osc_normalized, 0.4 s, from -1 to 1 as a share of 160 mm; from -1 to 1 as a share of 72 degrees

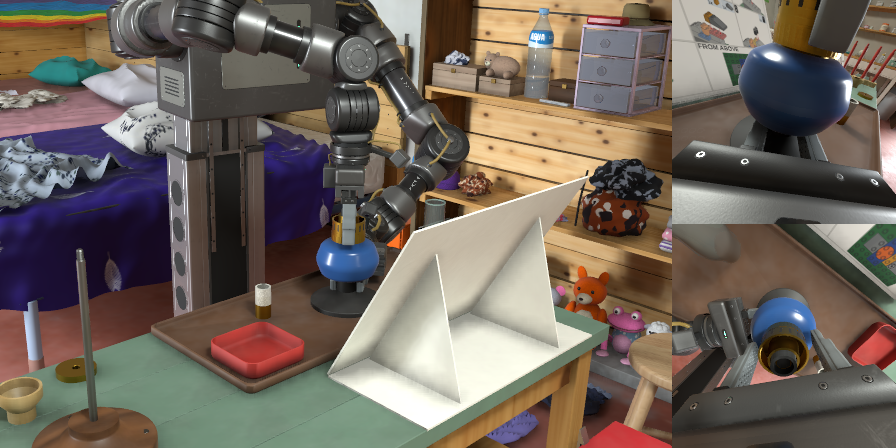R 566 -97 142, 1 0 -100, 80 -60 0, 72. L 563 -95 43, 70 -70 -14, -71 -70 0, 36. Camera 1628 -882 592, -77 55 -32, 58 82 2

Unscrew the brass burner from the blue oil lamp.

[-0.002, -0.002, -0.001, 0.002, 0.005, 0.000, 0.69, 0.000, 0.001, 0.000, 0.000, 0.000, 0.000, 0.60]
